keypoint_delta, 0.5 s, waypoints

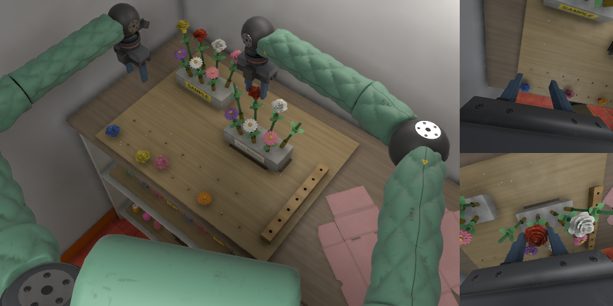R 79 983 895, 3 100 -7, 78 -6 -63, 43. L -292 1005 988, 0 100 0, 78 0 -63, 55. Base. Camera 2017, 0 83 56, 100 0 0

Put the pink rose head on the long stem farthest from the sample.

R498498501492500506511498491 L500500500 B500500500
